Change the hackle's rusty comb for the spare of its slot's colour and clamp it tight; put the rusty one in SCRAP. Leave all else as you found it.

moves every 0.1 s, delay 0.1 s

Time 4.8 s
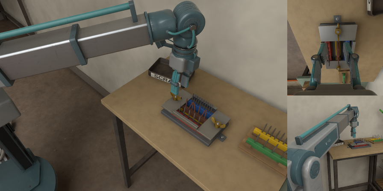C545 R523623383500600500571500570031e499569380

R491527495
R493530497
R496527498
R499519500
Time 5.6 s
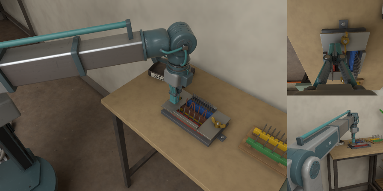C545 R520635381500600500571500570000e495580378

R506500500
R512501500
R517501501
R519500505
R519500513
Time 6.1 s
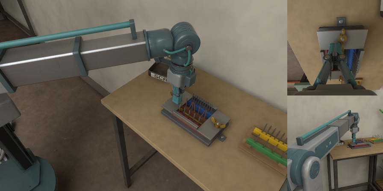C545 R523635381500600500571500570000e498581378

R519500522
R511500531
R498499536
R482499531
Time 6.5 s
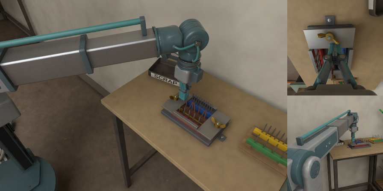C545 R529635387500600500571500570000e504581383

R469500521
R463500503
R464500486
R475500471
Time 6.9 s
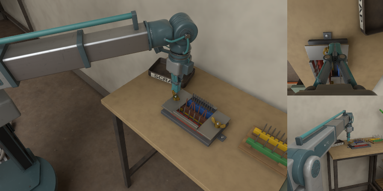C545 R521635395500600500571500570000e497580390

R488500463
R507499464
R523499470
R534499485
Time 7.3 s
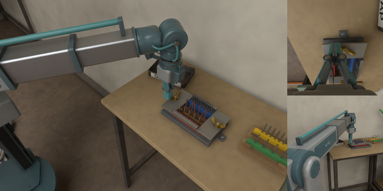C545 R516635385500600500571500570000e491581381

R539500501
R533500520
R522500533
R504500538
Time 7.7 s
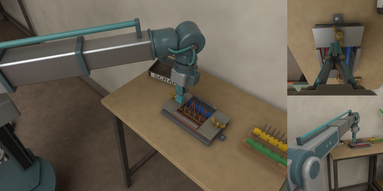C545 R528635384500600500571500570000e504580382

R488500536
R472500524
R463500510
R463500492
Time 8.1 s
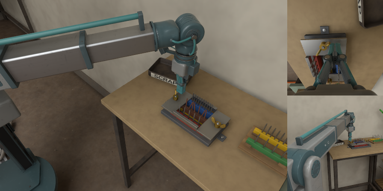C545 R524635395500600500571500570000e498580390

R469499476
R484499465
R500499462
R519500468
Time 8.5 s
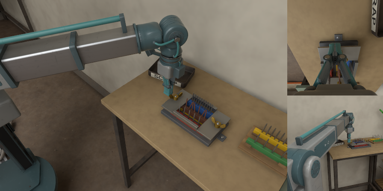C545 R515635387500600500571500570000e490580382

R532500479
R538500496
R536500513
R525500529
